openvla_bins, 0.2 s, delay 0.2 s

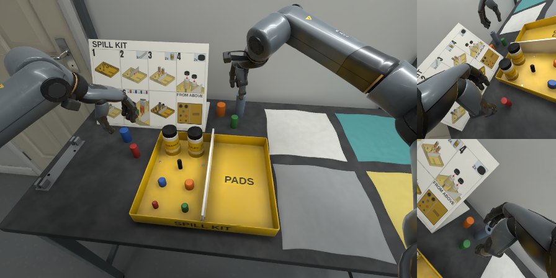R 98 -164 654, 0 70 71, -16 -70 69, 57, tips 17 10 124, 27 83 125, 6 84 125, -16 84 121. L -247 -46 561, 0 70 72, -61 57 -55, 47, tips 17 -15 123, 26 -78 125, 6 -78 124, -15 -79 121. Base. Head -12 46. Camera 516, 0 -70 -72

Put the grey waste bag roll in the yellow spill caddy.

136 122 148 128 128 128 152 128 128 128 128 128 128 128 128 128 128 128 128 128 128 128 128 128 128 125 128 128 128 128 128 128 128 128 128 128 128 128 128 128 128 128 128
